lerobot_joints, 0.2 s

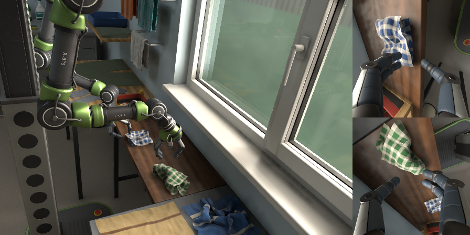R joints 1 -22 112 -10 -51 -156, 394 -231 122, 3 8 -100, -94 34 0, 47, tips 0 -33 145, 12 32 146, -12 31 147. L joints -33 -27 101 2 -78 23, 299 112 34, 57 -10 -82, -81 14 -57, 40, tips 0 29 145, 12 -28 147, -12 -28 146. Torso joints 779. Base. Camera -32 -1077 822, 41 78 -48, 91 -41 10
{"right_j1.pos": 1.4, "right_j2.pos": -21.5, "right_j3.pos": 112.2, "right_j4.pos": -10.0, "right_j5.pos": -51.4, "right_j6.pos": -156.5, "right_grip.pos": 37, "right_thumb_x.pos": 0.0, "right_thumb_y.pos": -32.7, "right_thumb_z.pos": 145.5, "right_index_x.pos": 11.5, "right_index_y.pos": 31.5, "right_index_z.pos": 146.2, "right_middle_x.pos": -11.5, "right_middle_y.pos": 31.1, "right_middle_z.pos": 146.5, "left_j1.pos": -33.0, "left_j2.pos": -27.5, "left_j3.pos": 100.9, "left_j4.pos": 1.8, "left_j5.pos": -78.0, "left_j6.pos": 22.7, "left_grip.pos": 32, "left_thumb_x.pos": 0.0, "left_thumb_y.pos": 29.2, "left_thumb_z.pos": 145.4, "left_index_x.pos": 11.5, "left_index_y.pos": -27.7, "left_index_z.pos": 146.5, "left_middle_x.pos": -11.5, "left_middle_y.pos": -28.1, "left_middle_z.pos": 146.3, "t1.pos": 778.9, "forward.pos": 0.0, "left.pos": 0.0, "turn_left.pos": 0.0}

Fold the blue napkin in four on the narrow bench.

{"right_j1.pos": 1.4, "right_j2.pos": -21.5, "right_j3.pos": 112.2, "right_j4.pos": -10.0, "right_j5.pos": -51.4, "right_j6.pos": -156.5, "right_grip.pos": 37, "right_thumb_x.pos": 0.0, "right_thumb_y.pos": -32.8, "right_thumb_z.pos": 145.4, "right_index_x.pos": 11.5, "right_index_y.pos": 31.8, "right_index_z.pos": 146.7, "right_middle_x.pos": -11.5, "right_middle_y.pos": 31.1, "right_middle_z.pos": 146.5, "left_j1.pos": -32.1, "left_j2.pos": -26.7, "left_j3.pos": 100.5, "left_j4.pos": 1.8, "left_j5.pos": -78.3, "left_j6.pos": 21.8, "left_grip.pos": 32, "left_thumb_x.pos": 0.0, "left_thumb_y.pos": 29.2, "left_thumb_z.pos": 145.4, "left_index_x.pos": 11.5, "left_index_y.pos": -27.8, "left_index_z.pos": 146.5, "left_middle_x.pos": -11.5, "left_middle_y.pos": -28.2, "left_middle_z.pos": 146.3, "t1.pos": 778.9, "forward.pos": 0.2, "left.pos": -0.1, "turn_left.pos": 0.0}
